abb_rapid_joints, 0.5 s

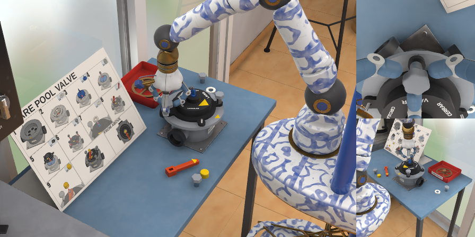R joints -9 25 9 103 -5 52 89, 494 122 119, 0 -1 -100, 36 -93 1, 32, tips 0 -25 132, 21 12 132, -20 10 131. Torso joints 490. Base. Camera -188 1262 1195, 38 -66 -64, -87 -49 0
MoveAbsJ [-9.0,25.1,8.7,103.2,-5.0,52.2,89.0], vmax, fine, tool0;
g_MoveTo 32.0;
Set_thumb [0.0,-25.1,132.0];
Set_index [21.1,12.0,132.2];
Set_middle [-20.2,9.9,130.8];
Set_torso [490.3];
Set_base [0.0,0.0,0.0];

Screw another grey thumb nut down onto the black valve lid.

MoveAbsJ [2.8,26.9,23.6,103.0,-13.2,53.2,29.6], vmax, fine, tool0;
g_MoveTo 35.1;
Set_thumb [0.0,-24.9,131.6];
Set_index [21.6,13.0,132.5];
Set_middle [-23.1,14.3,133.9];
Set_base [0.0,-0.1,0.0];
